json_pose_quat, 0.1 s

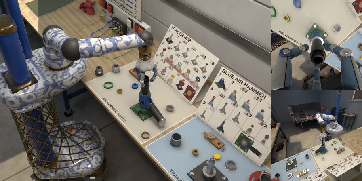R 340 -412 218, 2 -1 -100, 16 -99 1, 51, tips 0 -33 146, 29 17 147, -29 17 147. Base. Camera -378 -1334 1231, 43 60 -68, 81 -58 0
{"arm": {"position": [0.340, -0.412, 0.218], "rotation": [0.004, 0.997, 0.078, 0.010], "gripper": 0.051, "thumb": [0.000, -0.033, 0.146], "index": [0.029, 0.017, 0.147], "middle": [-0.029, 0.017, 0.147]}, "base": [0.000, 0.000, 0.000]}

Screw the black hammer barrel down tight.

{"arm": {"rotation": [0.005, 0.951, 0.309, 0.008], "gripper": 0.048, "thumb": [0.000, -0.031, 0.146], "index": [0.026, 0.015, 0.147], "middle": [-0.026, 0.015, 0.147]}}
